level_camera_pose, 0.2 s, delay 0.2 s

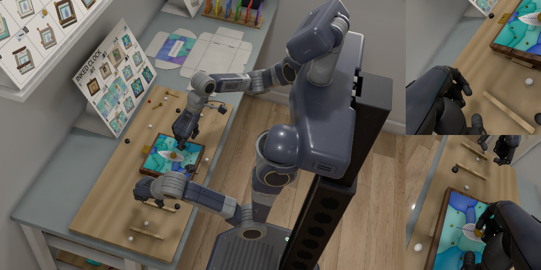R 23 1222 1065, 7 99 9, -59 11 -80, 24, tips 17 20 106, 16 75 108, 6 44 74, -10 40 66, -21 39 60. L -94 1236 826, 0 100 0, 73 0 -68, 19, tips 17 -23 106, 17 -71 107, 6 -43 74, -10 -40 66, -22 -39 60. Base. Camera 1330, 5 74 67, 100 -6 0
R506805516507599509441511420024t500500500i500500500m500500500r500500500l500500500 L477809457500600500573500432019t500500500i500500500m500500500r500500500l500500500 B500500500

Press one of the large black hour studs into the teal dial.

R501805515500600507504507400020t500502500i500496500m499500500r500501500l501500500
